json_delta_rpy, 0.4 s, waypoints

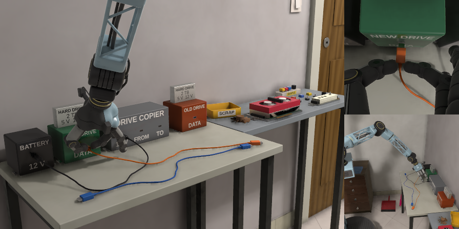R 934 97 830, 49 -15 -86, -29 -96 1, 9, tips 0 -19 160, 30 97 176, 0 14 161, -30 97 176. Camera 56 865 1242, 58 -77 -27, -80 -60 -2

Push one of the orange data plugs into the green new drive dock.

{"arm": {"position": {"x": 3.9, "y": -0.9, "z": -0.2}, "grip": 0.00, "thumb": {"thumb_x": 0.0, "thumb_y": 21.0, "thumb_z": -15.0}, "index": {"index_x": 0.0, "index_y": -0.3, "index_z": 0.2}, "middle": {"middle_x": 0.0, "middle_y": -29.7, "middle_z": -21.7}, "ring": {"ring_x": 0.0, "ring_y": -2.7, "ring_z": 0.1}}}
